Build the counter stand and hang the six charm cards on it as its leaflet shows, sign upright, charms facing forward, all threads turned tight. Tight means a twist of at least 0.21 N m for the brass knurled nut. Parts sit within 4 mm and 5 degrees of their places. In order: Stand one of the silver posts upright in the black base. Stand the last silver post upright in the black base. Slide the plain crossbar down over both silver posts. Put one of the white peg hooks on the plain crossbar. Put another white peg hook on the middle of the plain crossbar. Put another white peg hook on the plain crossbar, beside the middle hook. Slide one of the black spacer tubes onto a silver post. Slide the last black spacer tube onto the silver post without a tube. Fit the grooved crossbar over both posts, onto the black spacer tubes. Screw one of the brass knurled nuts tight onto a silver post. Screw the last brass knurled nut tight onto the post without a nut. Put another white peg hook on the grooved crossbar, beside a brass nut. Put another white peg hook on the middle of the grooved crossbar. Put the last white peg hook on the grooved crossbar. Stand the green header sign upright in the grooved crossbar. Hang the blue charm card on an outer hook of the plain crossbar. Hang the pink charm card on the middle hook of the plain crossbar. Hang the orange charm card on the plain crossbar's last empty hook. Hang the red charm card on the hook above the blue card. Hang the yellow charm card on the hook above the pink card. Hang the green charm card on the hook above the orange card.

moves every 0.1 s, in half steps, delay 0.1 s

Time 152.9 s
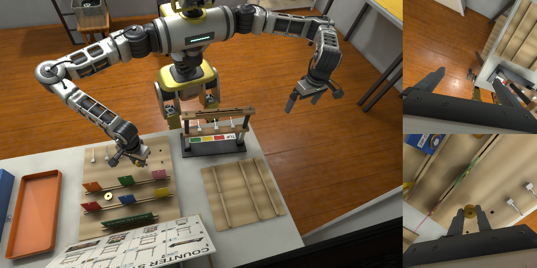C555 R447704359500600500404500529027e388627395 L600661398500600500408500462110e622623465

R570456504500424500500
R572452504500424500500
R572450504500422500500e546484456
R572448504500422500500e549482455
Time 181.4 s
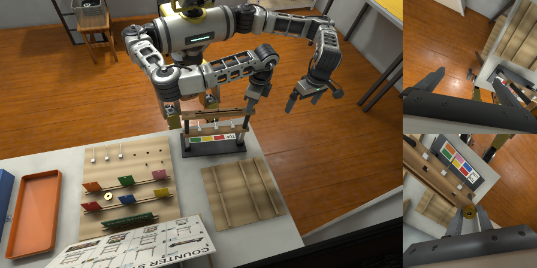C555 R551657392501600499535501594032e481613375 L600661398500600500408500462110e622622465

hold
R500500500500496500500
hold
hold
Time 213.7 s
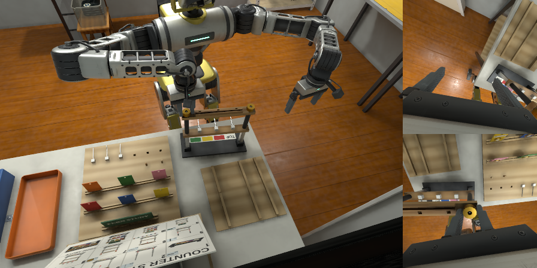C555 R493657385500600500409500458031e421597376 L600661398500600500408500462110e622623465

R500500500500390500500
R500500500500390500500
R500500500500390500500e500512494
R500500500500390500500
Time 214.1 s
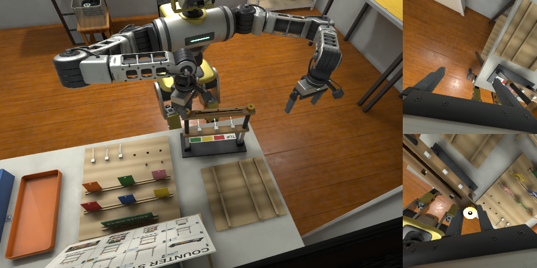C555 R492657385500600500468500405031e421601375 L600661398500600500408500462110e622623465

R500500500500390500500
R500500500500392500500e501514496
R500500500500392500500
R500500500500390500500
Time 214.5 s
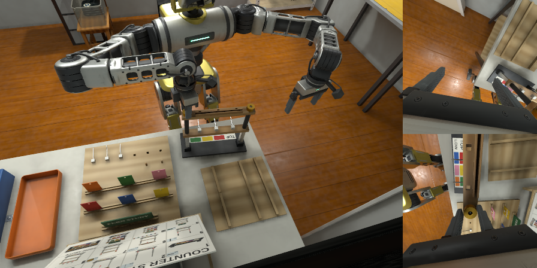C555 R492657385500600500546500411031e421604373 L600661398500600500408500462110e622623465

R500500500500390500500e501514496
R500500500500390500500
R500500500500390500500
R500502500500390500500e503510497
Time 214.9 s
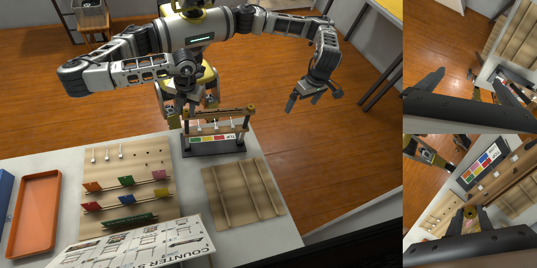C555 R492657385500600500596500473031e422607372 L600661398500600500408500462110e622623465

R500502500500392500500
R500500500500392500500
R500500500500390500500
R500500500500390500500e500510497
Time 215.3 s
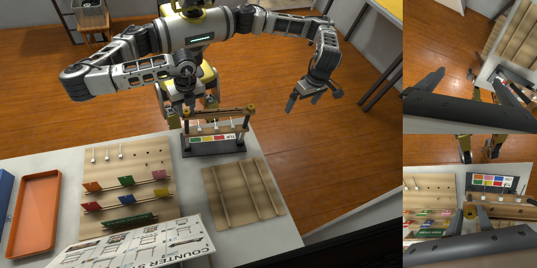C555 R492657385500600500586500551031e422610372 L600661398500600500408500462110e622623465

R500500500500390500500
R500500500500390500500
R500500500500398500500
R500500500500436500500e499506499
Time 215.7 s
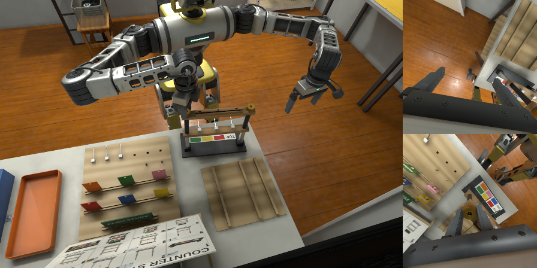C555 R492657385500600500523500597031e423613371 L600661398500600500408500462110e622623465

R500500500500476500500
hold
hold
R500500500500546500490
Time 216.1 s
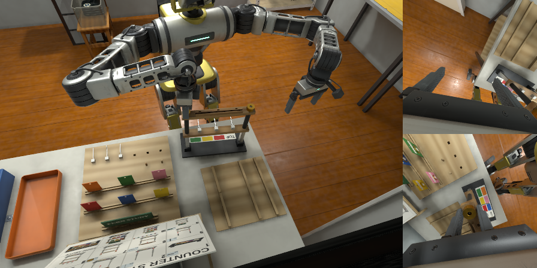C555 R492657385500600500503500600031e423614371 L600661398500600500408500462110e622623465

R500500500500590500500e494486503
R500500500500608500500
R500500500500610500500
R500500500500610500500
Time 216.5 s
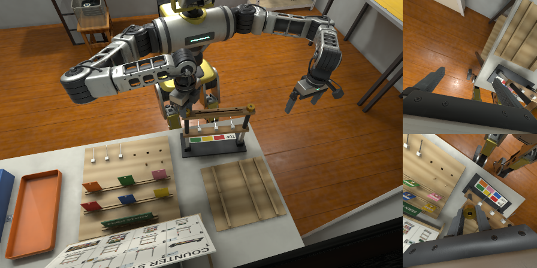C555 R492657385500600500561500579026e422612371 L600661398500600500408500462110e622623465

R500500500500610500494e496484504
R500500500500610500500
R500500500500610500500
R500500500500610500500e499484504
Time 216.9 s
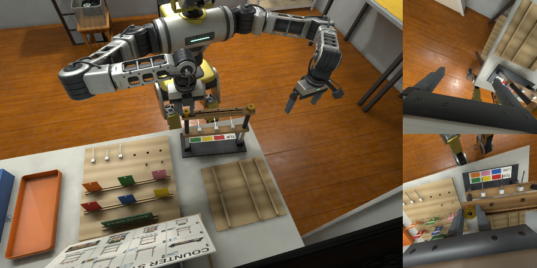C555 R493657385500600500600500510026e422609372 L600661398500600500408500462110e622623465

R500500500500610500500
R500500500500610500500
R500500500500610500500
R500500500500610500500e497480506
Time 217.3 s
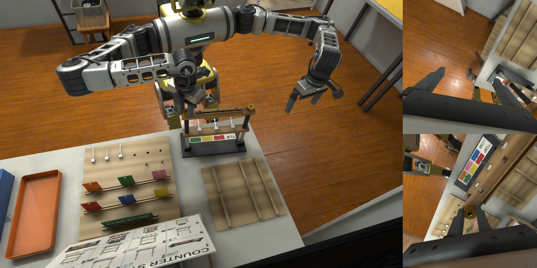C555 R493657385500600500575500434026e421606373 L600661398500600500408500462110e622623465

R500500500500608500500
R500500500500608500500
R500500500500610500500
R500500500500610500500e500482506
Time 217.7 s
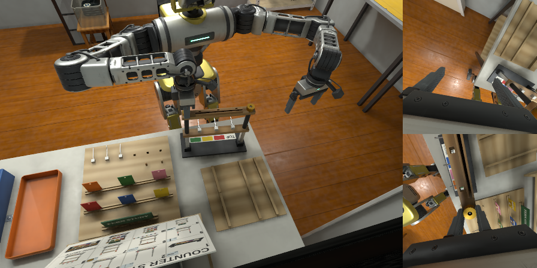C555 R493657384500600499505499400026e421603374 L600661398500600500408500462110e622623465

R500500500500610500500
R500500500500610500500
R500500500500610500500e500484506
R499500501500610500500
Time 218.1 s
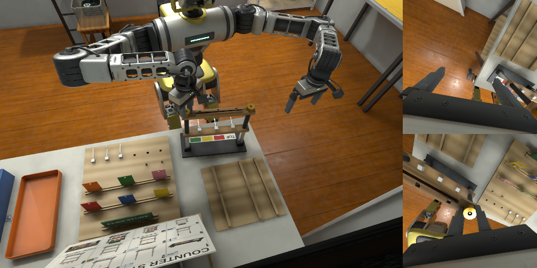C555 R493657384500600499431499428026e421600375 L600661398500600500408500462110e622623465

R499500501500610500500e500480508
R500500500500610500500
R500500500500610500500
R500500500500610500500e500480508
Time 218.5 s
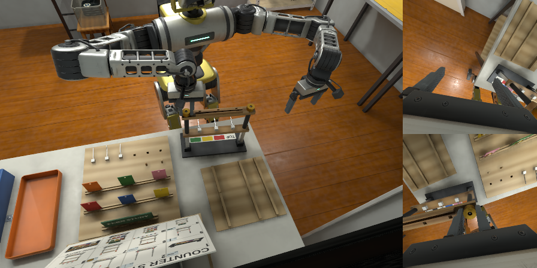C555 R492657385499600500400499501026e421596376 L600661398500600500408500462110e622623465

R500500500500608500500
R500500500500608500500
R500500500500596500510e502482510
R500500500500522500506
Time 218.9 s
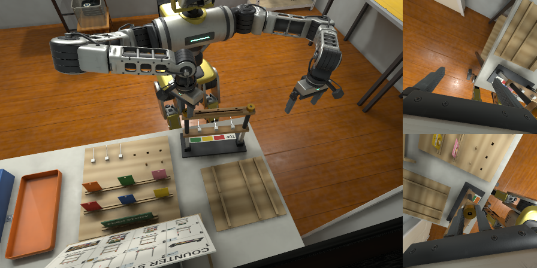C555 R492657385500600500431500572026e422592378 L600661398500600500408500462110e622623465

R500500500500440500500
R500500500500400500500
R500500500500392500500e500516492
R500500500500392500500
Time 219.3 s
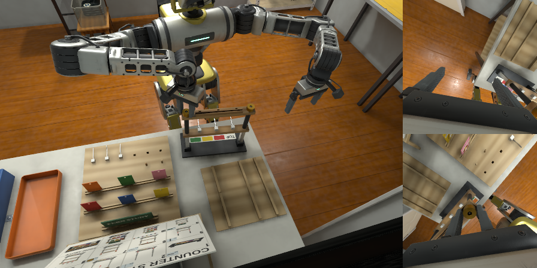C555 R492657385500600500408500539032e421594377 L600661398500600500408500462110e622623465

R500500500500394500500
R500500500500394500500e501516493
R500500500501392501500
R500500500501392501500
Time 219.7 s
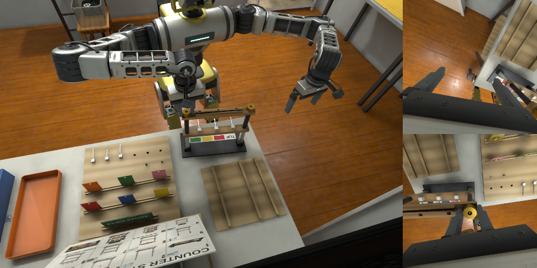C555 R492657385500600500408500461032e421597376 L600661397500600500408500462110e622623465

R500500500500394500500e501514496
R500500500500394500500
R500500500500392500500
R500500500500392500500e500514494
